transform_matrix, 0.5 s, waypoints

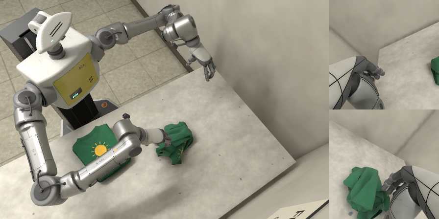R 597 -5 145, 5 4 -100, 70 71 6, 69, tips 12 8 134, 25 93 136, 6 93 135, -11 93 131. L 571 360 262, 0 0 -100, -100 0 0, 104, tips 9 10 133, 25 -112 135, 7 -113 135, -11 -113 131. Base. Camera 817 -301 1165, -25 39 -89, 81 58 3
right matrix: -0.708 0.705 0.045 0.597 0.706 0.707 0.040 -0.005 -0.004 0.060 -0.998 0.145; gripper: 0.069; thumb: 0.012 0.008 0.134; index: 0.025 0.093 0.136; middle: 0.006 0.093 0.135; ring: -0.011 0.093 0.131
left matrix: 0.000 -1.000 -0.002 0.571 -1.000 0.000 -0.002 0.360 0.002 0.002 -1.000 0.262; gripper: 0.104; thumb: 0.009 0.010 0.133; index: 0.025 -0.112 0.135; middle: 0.007 -0.113 0.135; ring: -0.011 -0.113 0.131
base: 0.000 0.000 0.000

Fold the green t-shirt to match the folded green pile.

right matrix: -0.707 0.670 0.226 0.604 0.707 0.670 0.226 0.009 0.000 0.319 -0.948 0.105; gripper: 0.049; thumb: 0.013 0.019 0.134; index: 0.025 0.087 0.135; middle: 0.006 0.087 0.135; ring: -0.011 0.089 0.131
left matrix: 0.000 -1.000 -0.002 0.570 -1.000 0.000 -0.001 0.359 0.001 0.002 -1.000 0.263
